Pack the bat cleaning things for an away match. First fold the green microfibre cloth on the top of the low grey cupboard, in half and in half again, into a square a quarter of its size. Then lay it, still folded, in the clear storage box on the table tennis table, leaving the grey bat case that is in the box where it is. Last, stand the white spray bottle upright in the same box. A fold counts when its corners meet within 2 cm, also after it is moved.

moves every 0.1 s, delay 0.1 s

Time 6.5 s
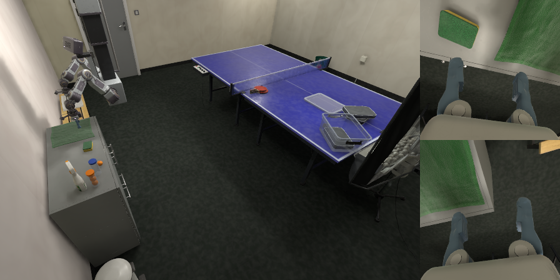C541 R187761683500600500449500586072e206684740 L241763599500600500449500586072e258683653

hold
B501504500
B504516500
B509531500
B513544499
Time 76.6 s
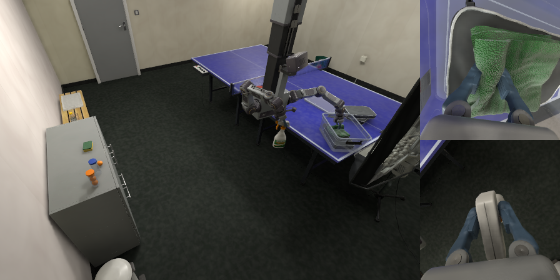C541 R631719549550587500501500400023e568680605 L808811661517596479498479402018e748731691

L500498507501500500536
L500498507502500500500
L500497507503500500500
L500494507504500500500
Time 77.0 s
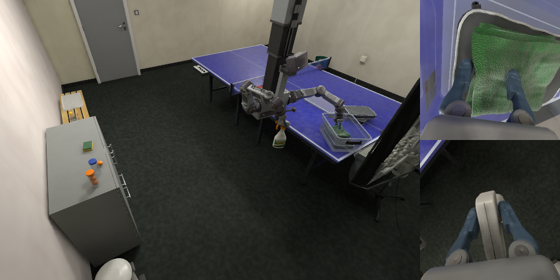C541 R631719549550587500501500400023e568680605 L808811663517596480498480402052e748731692

L501487505504500500500
L501479504504500500500e499493500
L500471501505500500500
L500466498505499500500
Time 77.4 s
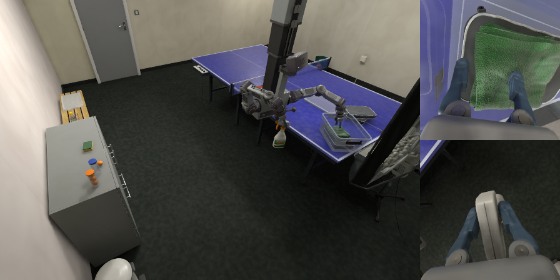C541 R631719549550587500501500400023e568680605 L808807665517597484498484401058e748729692

L499467496505500500500
L499471495504500500500
L499480497
hold
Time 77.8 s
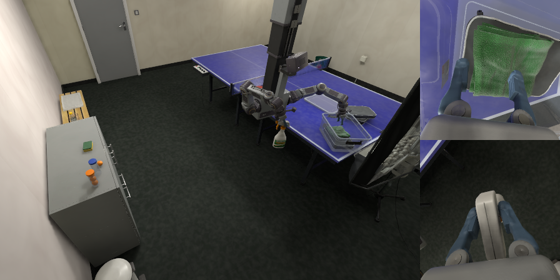C541 R631719549550587500501500400023e568681605 L808797664518598489498489401058e747725691

hold
hold
hold
hold
L500500499e500496498
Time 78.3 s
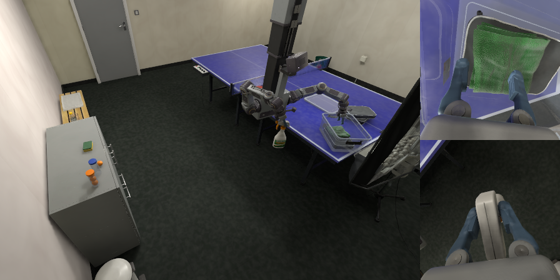C541 R631719549550587500501500400023e568681605 L808795664517598489498490401058e747723690

Le498488495
Le496480492
L500500500e495477489
Le494476486
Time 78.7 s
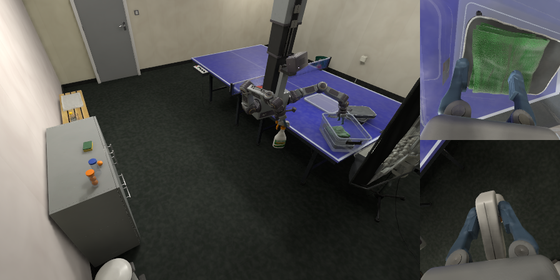C541 R631719549550587500501500400023e568681605 L808795663517598490498490401058e747720689

Le494477483
Le494480480
Le495483477
Le495487475
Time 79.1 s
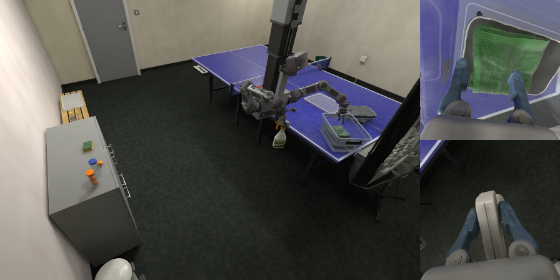C541 R631719549550587500501500400023e568680605 L808795664517598490498490401058e745713684

Le496491474
Le498496473
Le499500472
Le500505472
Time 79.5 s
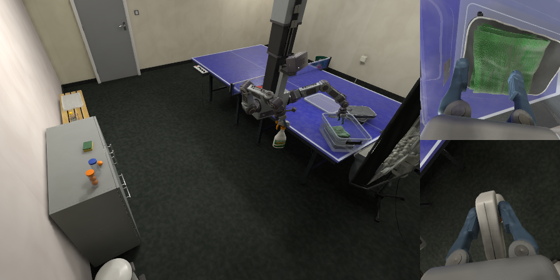C541 R631719549550587500501500400023e568681605 L808795664517598490498490401058e744710676

Le501510473
R499499499500501500500 L499498498e501512476
R496499496500504500500 L499488498e499504484
R492500491500509500500 L499474499e495493492
